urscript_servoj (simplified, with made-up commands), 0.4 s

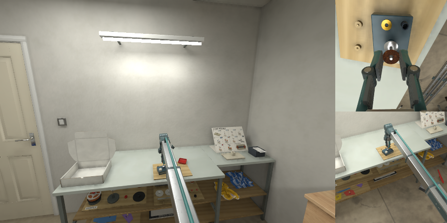R joints 7 97 285 285 0 -98 -105, 1062 -129 110, -1 0 -100, -99 -14 1, 27. Torso joints 519. Base. Camera 44 143 765, 94 -29 -18, -29 -96 0
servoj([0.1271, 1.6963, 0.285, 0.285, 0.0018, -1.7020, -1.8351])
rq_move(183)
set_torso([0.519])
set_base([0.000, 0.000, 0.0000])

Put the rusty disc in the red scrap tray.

servoj([0.1273, 1.7118, 0.287, 0.287, -0.0171, -1.7116, -1.8640])
rq_move(198)
